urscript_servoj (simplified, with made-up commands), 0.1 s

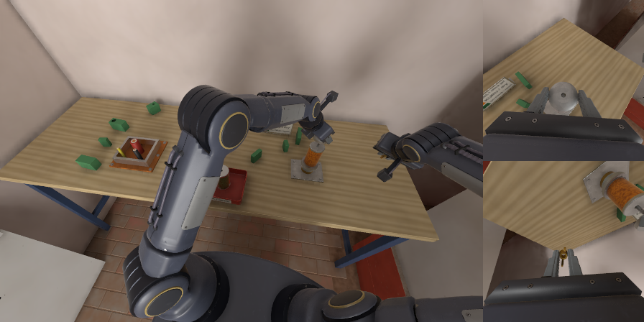R joints 54 19 59 106 -71 42 65, 535 -339 254, 59 -17 -79, 42 90 12, 16. L joints -38 52 -12 71 11 29 153, 608 -153 227, 43 -48 -76, -74 -67 0, 57. Torso joints 537. Base. Camera 47 15 723, 60 15 -79, 23 -97 0
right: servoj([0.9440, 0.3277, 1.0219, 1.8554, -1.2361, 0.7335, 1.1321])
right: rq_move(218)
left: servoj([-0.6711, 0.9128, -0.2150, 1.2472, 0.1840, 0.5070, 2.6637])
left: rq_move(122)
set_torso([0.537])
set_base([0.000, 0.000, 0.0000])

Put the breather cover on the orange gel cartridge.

right: rq_move(255)
left: servoj([-0.6620, 0.9221, -0.2074, 1.2631, 0.1890, 0.4764, 2.6525])
left: rq_move(133)
set_base([0.000, 0.000, -0.0001])
